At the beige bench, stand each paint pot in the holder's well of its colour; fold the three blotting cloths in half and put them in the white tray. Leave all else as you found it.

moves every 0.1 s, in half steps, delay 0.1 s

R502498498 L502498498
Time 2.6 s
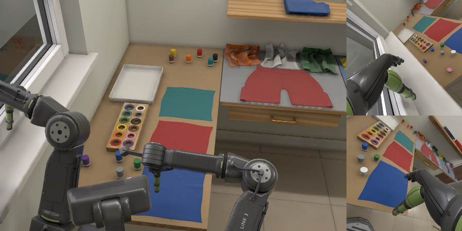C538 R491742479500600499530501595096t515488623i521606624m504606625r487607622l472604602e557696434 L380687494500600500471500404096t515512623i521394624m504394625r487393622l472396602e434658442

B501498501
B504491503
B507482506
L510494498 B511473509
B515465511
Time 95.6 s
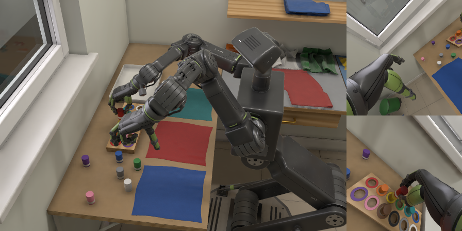C538 R442755584487599500401487496022t515528624i524563625m506565625r489542556l478542551e520710649 L474687460500600501598500478096t515512623i523394624m506394625r490460566l478461560e522658518

R487502409498480500500
R488508423498482500500
R492516442500486500500
R497526466500492502500
R499532484498496502500
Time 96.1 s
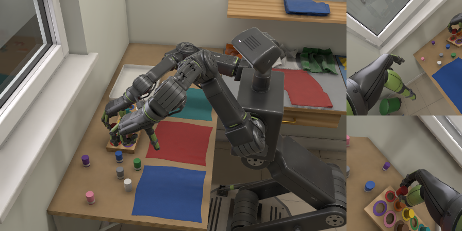C538 R438759563487599498403487480022t515528624i524563625m506565625r489542556l478542551e513712633 L474687460500600501598500478096t515512623i523394624m506394625r490460566l478461560e522658518

R501534496
R500528502
R503518504
R502506502
R502502502
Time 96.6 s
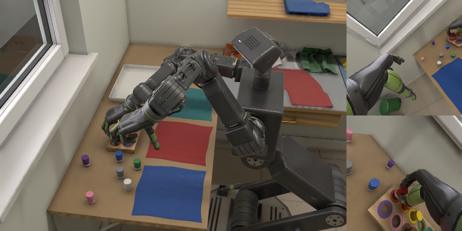C538 R438766562486599497403486479022t515528624i524563625m506565625r489542556l478542551e512717632 L474687460500600501598500478096t515512623i523394624m506394625r490460566l478461560e522658518

hold
Rt503514497r500501500
hold
hold
Rt502510498i499494498m500496499
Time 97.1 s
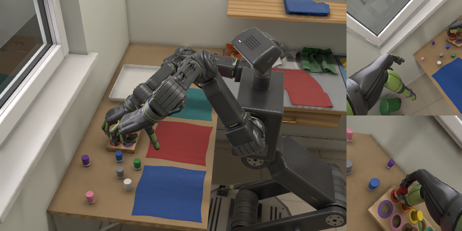C538 R438767562486599497403486479022t516527625i524563625m506565625r490543556l478542551e512717632 L474687460500600501598500478096t515512623i523394624m506394625r490460566l478461560e522658518

R503496504
R505496505t501510497
hold
hold
hold
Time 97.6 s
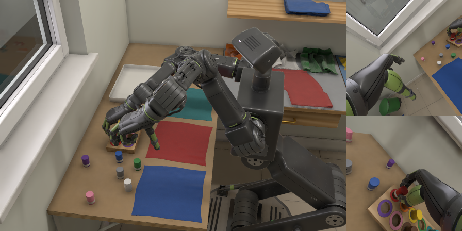C538 R438766562486599497403486479022t516527624i524563625m506565625r490543556l478542551e512717633 L474687460500600501598500478096t515512623i523394624m506394625r490460566l478461560e522658518

hold
R500500502
R500502502
R500504502
R500504502
R500504502
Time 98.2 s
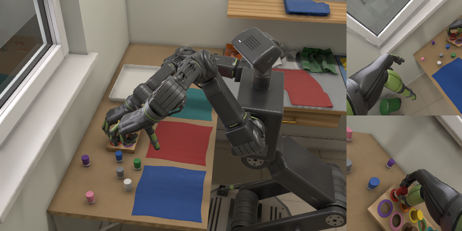C538 R438767562486599497403486479022t516527624i524563625m506565625r490543556l478542551e512717633 L474687460500600501598500478096t515512623i523394624m506394625r490460566l478461560e522658518

R502506502
R502508502
R502506502
R502506502
R502506502
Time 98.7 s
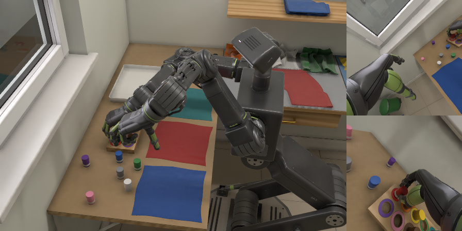C538 R438770563486599497403486479022t516527624i524563625m506565625r490543556l478542551e512719633 L474687460500600501598500478096t515512623i523394624m506394625r490460566l478461560e522658518

R502506502t500510498
R502506502
R502504502
R502502502
hold
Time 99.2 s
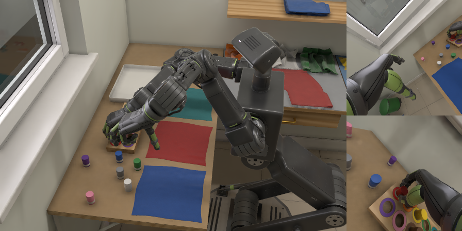C538 R438772563486599497403486479022t515527624i524563625m506565625r490543556l478542551e512720633 L474687460500600501598500478096t515512623i523394624m506394625r490460566l478461560e522658518

R502500502
R502500502
R502500502
R502500500
hold
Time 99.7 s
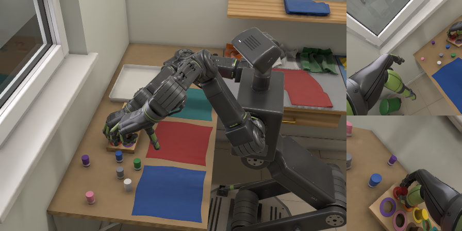C538 R438773563486599497403486479022t515527624i524563625m506565625r490543556l478542551e512720633 L474687460500600501598500478096t515512623i523394624m506394625r490460566l478461560e522658518

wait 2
Rt500506499i499497499m500498499
Rt500501500i500499500m500499500
Rt500498500i500502500m500502500
Rt500496500i500504500m500504500
Rt500495500i500507500m500506500r500499502l500499501
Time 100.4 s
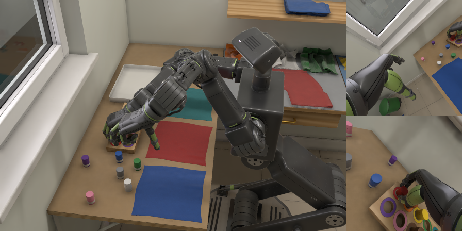C538 R438773563486599497403486479026t515525625i524565625m506566625r490543556l478542551e512720633 L474687460500600501598500478096t515512623i523394624m506394625r490460566l478461560e522658518

Rt500497500r500498503l501498503
Rt500499500r501497504l501498506
Rt500501500r500499506
hold
Ri499500500r500500504l500500502
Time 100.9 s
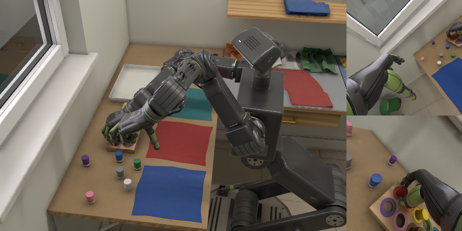C538 R438773563486599497403486479035t515522625i524571625m507571625r490540562l478539557e512720633 L474687460500600501598500478096t515512623i523394624m506394625r490460566l478461560e522658518

Rl500500502
Rr500500502
hold
R502494502t500494500i500506500m500506500
R502488502
R502476502
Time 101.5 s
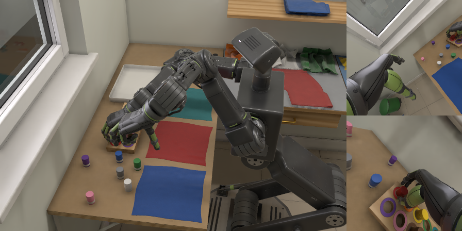C538 R438772563486599497403486479040t515519625i523574625m507575625r490540566l478539559e512720633 L474687460500600501598500478096t515512623i523394624m506394625r490460566l478461560e522658518

R502462502
R506452507500502500500
R510450518500504500500
R519456533500508500500
R529468553500514500500
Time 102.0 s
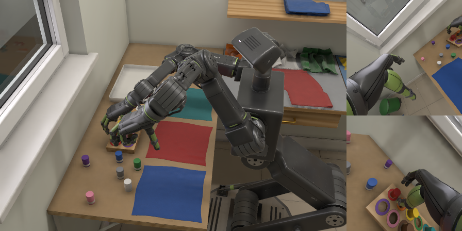C538 R440761566486599498403486483046t515516625i523577625m507577625r490540566l478539559e514714636 L474687460500600501598500478096t515512623i523394624m506394625r490460566l478461560e522658518

R539478568500518500500
R545486580500522500500
R548492584500522498500
R548494586500522498500
R550494586500524500500
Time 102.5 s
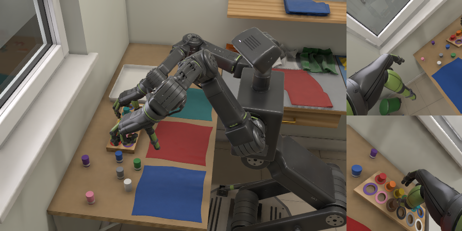C538 R450758584486599500401486499046t515516625i523577625m507577625r490540566l478539559e520710650 L475687460500600501598500478096t515512623i523394624m506394625r490460566l478461560e522658518

R551494588500524500500
R548494584502524498500
R550496584502524498500
R552498581500526500500
R552500581500530500500
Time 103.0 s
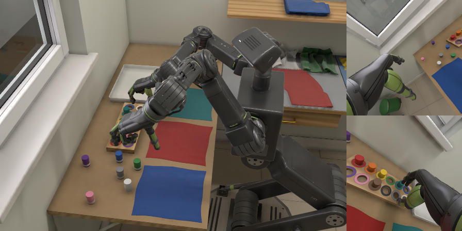C538 R465757609486599503404486524046t515516625i523577625m507577625r490540566l478539559e535709669 L474687460500600501598500478096t515512623i523394624m506394625r490460566l478461560e522658518

R553502579500532498500
R553504577502534498500e544496536
R552504575502534500500e543496532
R554504575500534500500
R554504573500534500500
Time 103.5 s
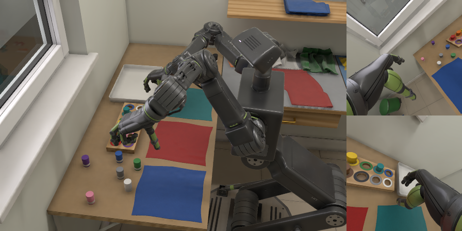C538 R479758630488599507416486552046t515516625i523577625m507577625r490540566l478539559e547709679 L475686460500600501598500478096t515512623i523394624m506394625r490460566l478461560e522658518

R554506575500534498500
R552504575502534498500
R552504575502534498500
R554504573500534500500
R554504575500534500500
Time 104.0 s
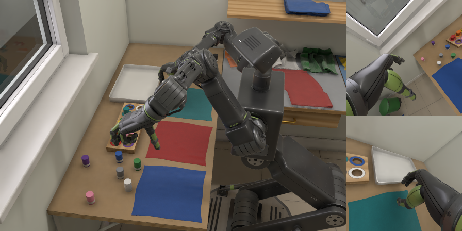C538 R494760650491599510437486576046t515516625i523577625m507577625r490540566l478539559e562713686 L475686460500600501598500478096t515512623i523394624m506394625r490460566l478461560e522658518

R553504577502534500500
R552504575502534500500
R554504575500534500500
R552504573500534500500
R552504575500534498500
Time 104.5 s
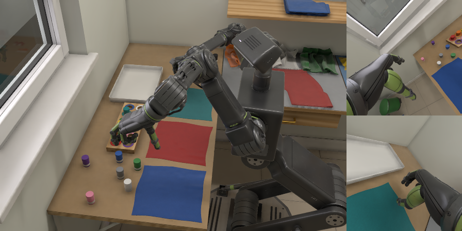C538 R509761670494599513464486592046t515516625i523577625m507577625r490540566l478539559e579718691 L475686461500600501598500478096t515512623i523394624m506394625r490460566l478461560e522658518

R552504573500534498500
R552504575500534500500
R552504575502534500500
R552504575502534500500
R552504575502534500500
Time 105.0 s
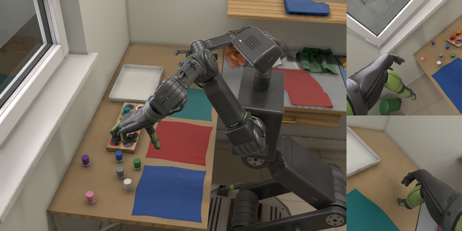C538 R522763689499599514491486599046t515516625i523577625m507577625r490540566l478539559e591721692 L475686461500600500598500478096t515512623i523394624m506394625r490460566l478461560e522658518

R552504575500534500500
R552504573500534500500
R550504571502532500500
R547502568502526500500
R546502564500520500500
